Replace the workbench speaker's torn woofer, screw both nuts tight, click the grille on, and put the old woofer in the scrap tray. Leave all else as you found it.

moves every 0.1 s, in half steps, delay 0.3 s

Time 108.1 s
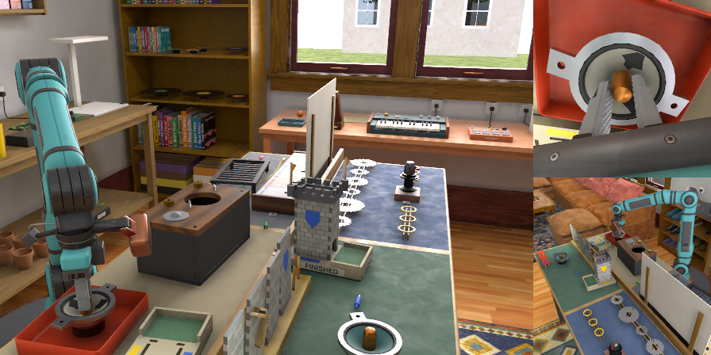C518 R413635462500600501476499597023

hold
R502500501
hold
R502500501500500500512
R502502501
R502502501
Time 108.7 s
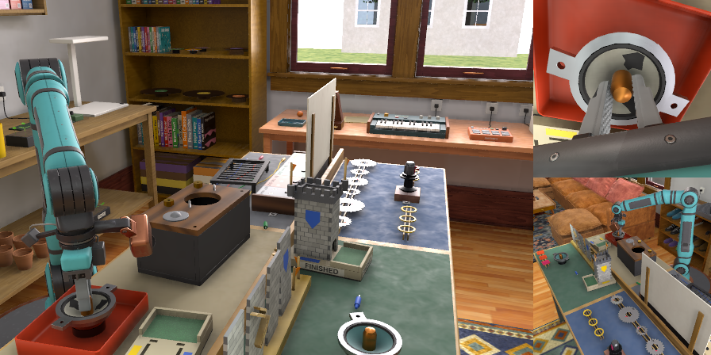C518 R413635462500600501476500597023

R502490501
R502468501
R506454499499502502500
R513450500497504500500
R535452496497508500500
R566452489497516498500
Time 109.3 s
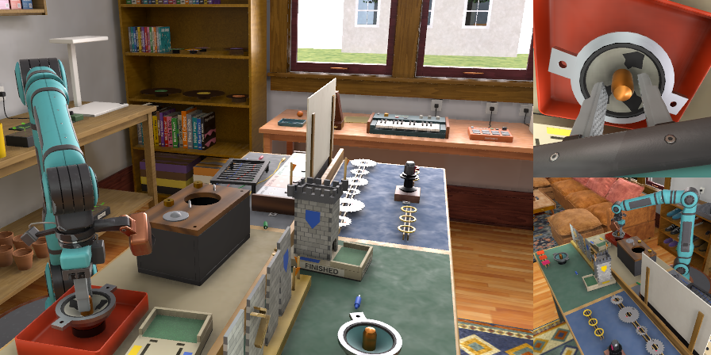C518 R413633462500600501476499597035

R598450483495524496500
R623448479495530494500
R637448477495532494500
R644446478493534492500
R645446476493536492500
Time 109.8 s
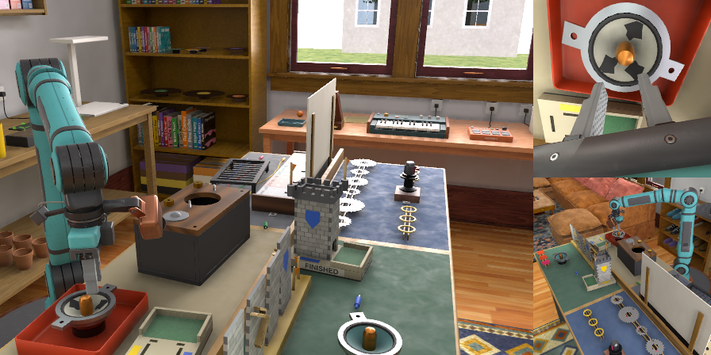C518 R421623461501600499483501599035

R646446474493536492500
R646446474494536491500
R646446474494536491500
R648446476496536489500
R648446476496536489500
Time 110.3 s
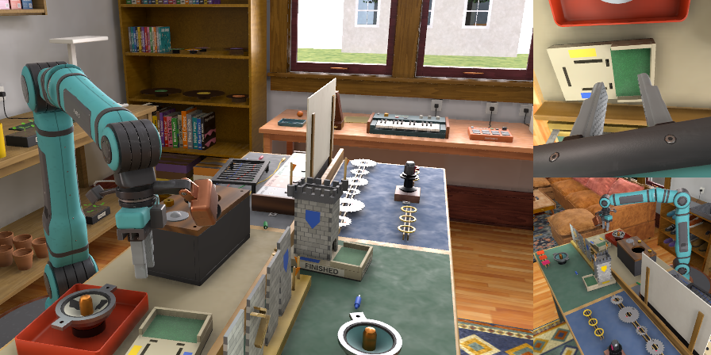C518 R447612456504600494506506600035

R648448476496536489500
R648448476496538489500
R642452476496536489500
R637460477496532489500
R626472479496528489500
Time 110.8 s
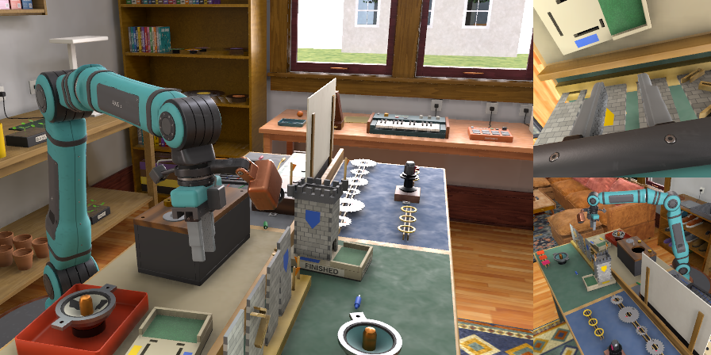C518 R476601450508599489531508595035

R610486483496524492500
R599506484496522492500
R591526485498520493500
R596550485499522492500
R606572482499524492500
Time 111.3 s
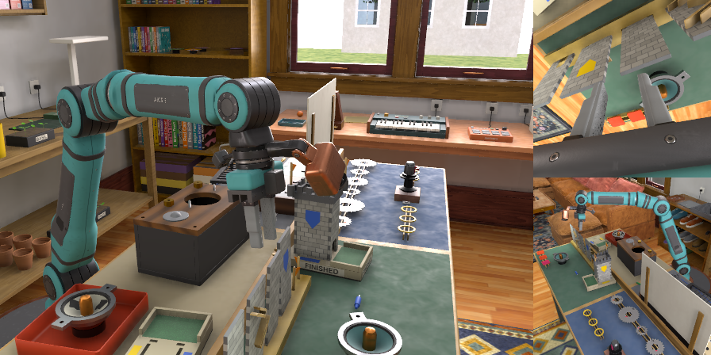C518 R501593446512598485551507586035

R614590481497528490500
R620596480497528490500
R622598481498528489500
R620596480498528489500
R608586483498526489500
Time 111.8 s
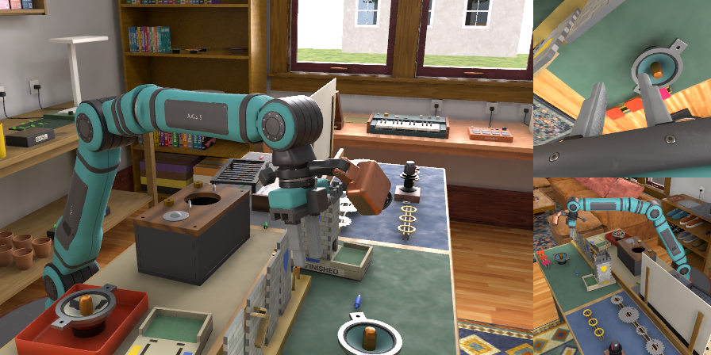C518 R520602442514597482564505576035

R587570487499520492500
R559548491499514494500
hold
hold
R506506502498500499500
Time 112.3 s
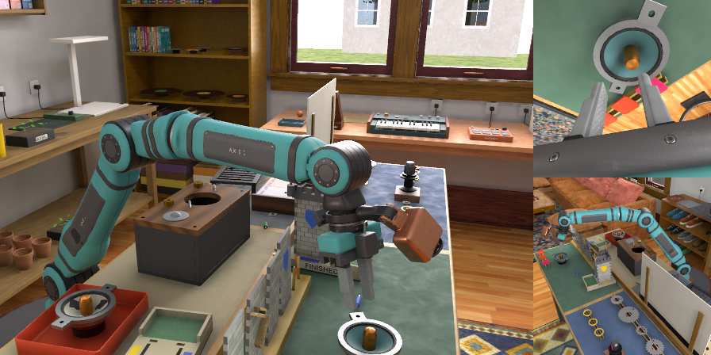C518 R541619439517596478577501564035

R503502502
hold
hold
R504514501
R503532500
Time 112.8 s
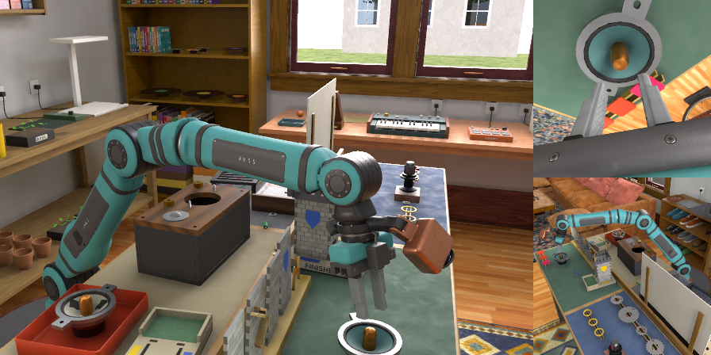C518 R545623438518596477579500561035

R503550500
R503562500
R503560500
R503552502
R502538501
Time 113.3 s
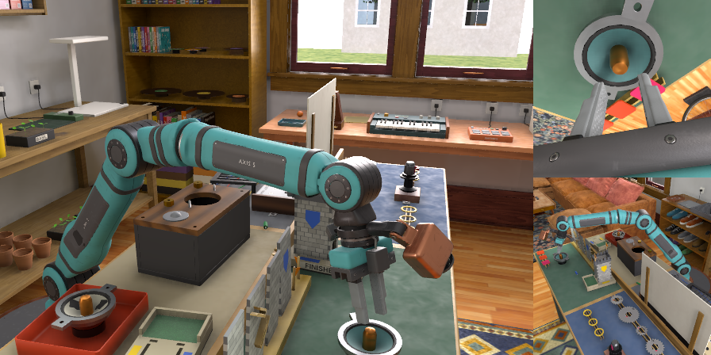C518 R545626438518596477579500561035

hold
hold
R502504501500500500465
hold
hold
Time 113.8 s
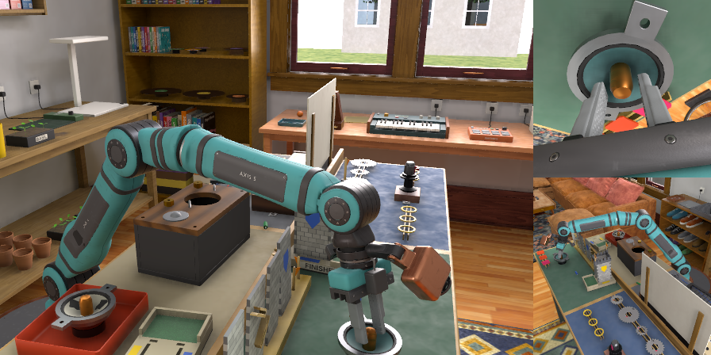C518 R545635438518596477579500561035

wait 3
R503482502
R503456502
R502416504
R497384508
R486366522500502500500
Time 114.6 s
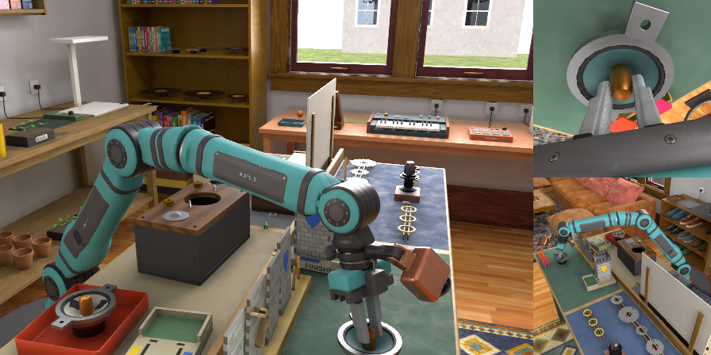C518 R545635438518596477579500561023

R473362540500506500500
R457368560500508500500
R447378575500510500500
R439384585500512500500
R435390587500512500500
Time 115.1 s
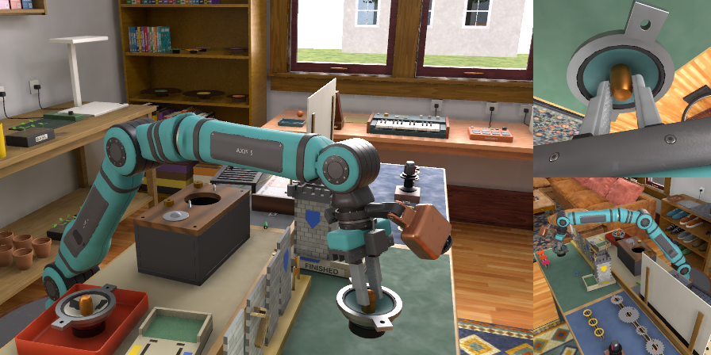C518 R544614440518596477580500561023

R435394591499512502500
R432400594499512502500
R426412602500514500500
R421428609500514500500
R414450615500516500500
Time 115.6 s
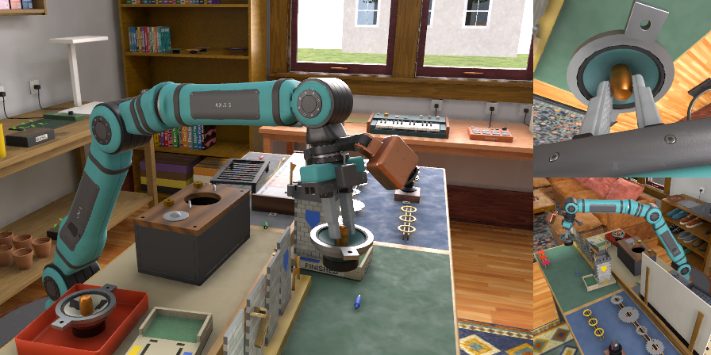C518 R532592455516596476584500554023

R412470621500516500500
R409488625500516500500
R408498626502516501500
R408504626502516501500
R407508625502516501500
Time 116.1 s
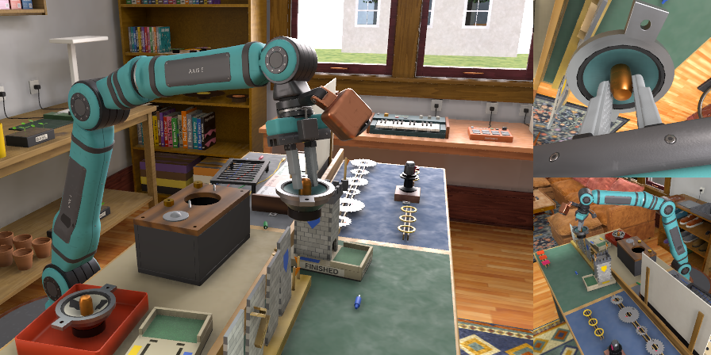C518 R516578476514596474589500546023

R408512626500516500500
R407516625500518500500
R408518626499518502500
R408520626502516501500
R408520626502516501500
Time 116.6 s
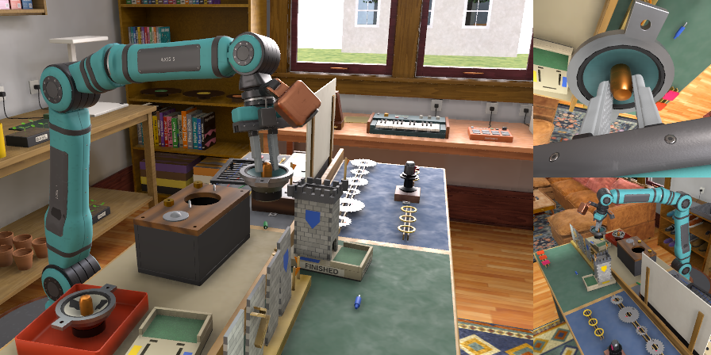C518 R498578500511596473593500536023

R409520625502516501500
R408526623500516500500
R409532622500516500500
R411542619502516501500
R419548612502516501500
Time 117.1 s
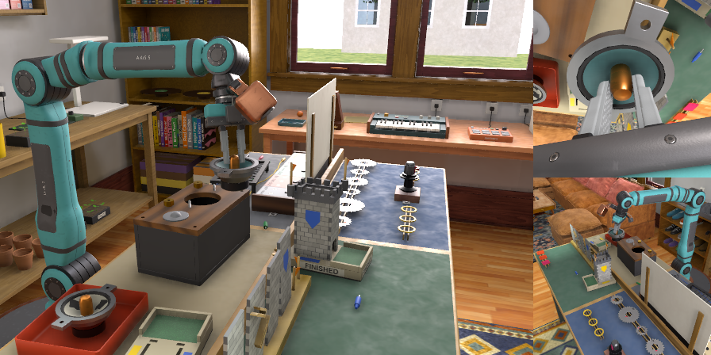C518 R480582524508596472597500525023

R433548593502512501500
R450542570502510501500
R470528543
hold
hold
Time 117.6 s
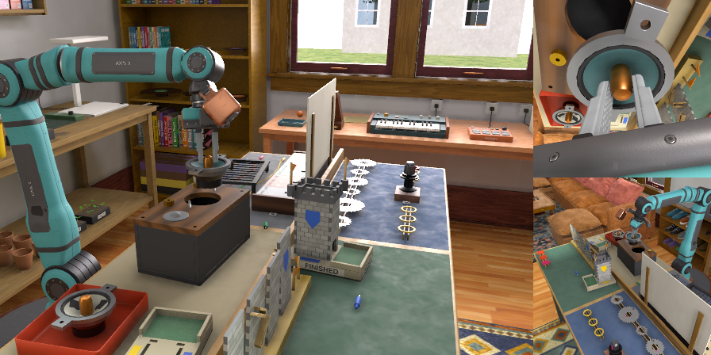C518 R463589546505596471599500515023

hold
hold
R503518500
R501536498499500502500
R501556498
